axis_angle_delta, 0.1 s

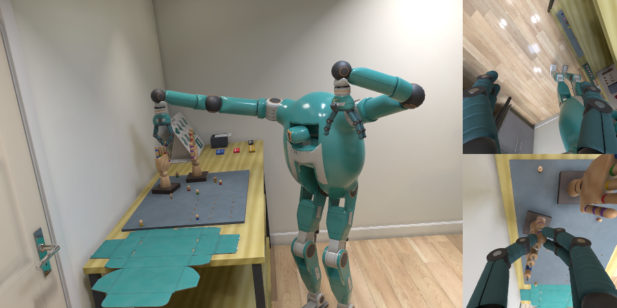R 520 -571 1103, -1 -1 -100, -67 74 -1, 7, tips 0 -12 145, 12 11 146, -12 12 146. L 368 348 1178, 0 0 -100, 0 -100 0, 126, tips 0 75 145, 12 -74 147, -12 -74 147. Base. Camera 1769 1134 1560, -68 -68 -26, -68 72 -11

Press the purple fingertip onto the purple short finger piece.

right position: 0.0 -0.1 -0.3; rotation: 0.83 -0.54 -0.14 0.5; gripper: 0.0; thumb: 0.0 0.6 -0.2; index: 0.0 -0.5 -0.2; middle: 0.0 -0.6 -0.2
left position: 0.0 0.0 0.0
base: 0.0 0.0 0.0
